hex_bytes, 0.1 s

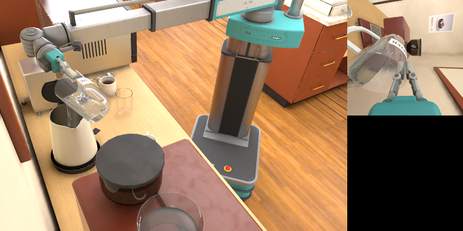R -256 519 739, 75 16 -65, 10 -99 -14, 2. Camera 908, 4 66 75, 100 -6 0

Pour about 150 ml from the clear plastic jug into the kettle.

8038117FC800800800FFF
